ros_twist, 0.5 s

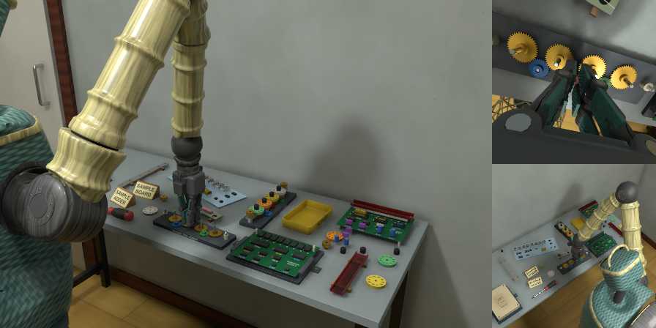R 511 -209 54, 1 0 -100, -12 -99 -1, 7. Base. Camera -483 -908 715, 82 43 -38, 46 -89 0

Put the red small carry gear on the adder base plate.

twist: {linear: {x: 0.002, y: 0.001, z: -0.022}, angular: {x: 0.00, y: 0.00, z: 0.00}}
gripper: {position: 0.000}
cmd_vel: {linear: {x: 0.000, y: 0.000}, angular: {z: 0.000}}
